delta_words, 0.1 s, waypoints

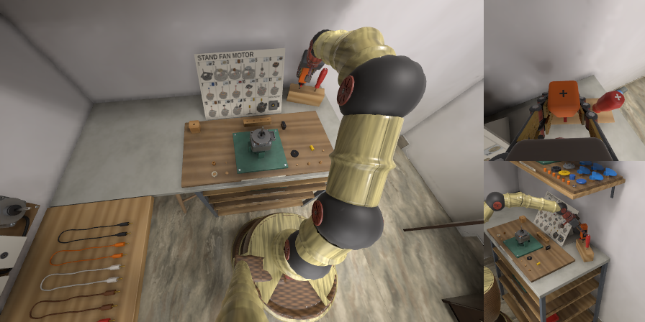R 324 515 793, 16 77 62, 97 0 -24, 41. Camera 677, 0 88 47, 100 0 0

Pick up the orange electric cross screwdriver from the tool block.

R up 13 away 1 tipaway 0 close 11
